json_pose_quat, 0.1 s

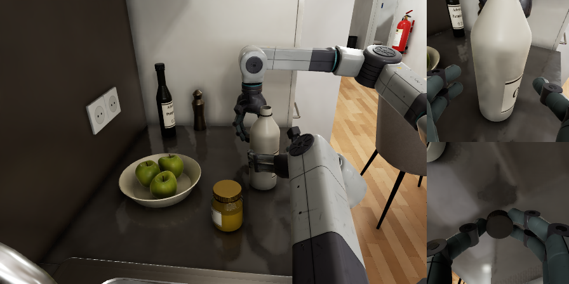R 557 -491 69, 0 0 -100, 89 -46 0, 24, tips 0 -21 145, 12 20 147, -12 20 146. L 502 -298 123, 39 -87 -30, -91 -41 0, 87, tips 0 52 145, 12 -52 146, -12 -52 146. Camera 550 315 492, 14 -87 -48, -99 -13 -4
{"right": {"position": [0.557, -0.491, 0.069], "rotation": [0.000, 0.854, 0.521, 0.002], "gripper": 0.024, "thumb": [0.000, -0.021, 0.145], "index": [0.012, 0.020, 0.147], "middle": [-0.012, 0.020, 0.146]}, "left": {"position": [0.502, -0.298, 0.123], "rotation": [0.320, 0.676, -0.437, 0.499], "gripper": 0.087, "thumb": [0.000, 0.052, 0.145], "index": [0.012, -0.052, 0.146], "middle": [-0.012, -0.052, 0.146]}}

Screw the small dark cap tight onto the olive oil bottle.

{"right": {"position": [0.548, -0.461, 0.128], "rotation": [-0.001, 0.837, 0.547, 0.002], "gripper": 0.009, "thumb": [0.000, -0.011, 0.141], "index": [0.012, 0.011, 0.143], "middle": [-0.012, 0.011, 0.144]}, "left": {"position": [0.516, -0.327, 0.121], "rotation": [0.321, 0.676, -0.437, 0.500], "gripper": 0.080, "thumb": [0.000, 0.048, 0.145], "index": [0.012, -0.047, 0.146], "middle": [-0.012, -0.047, 0.146]}}
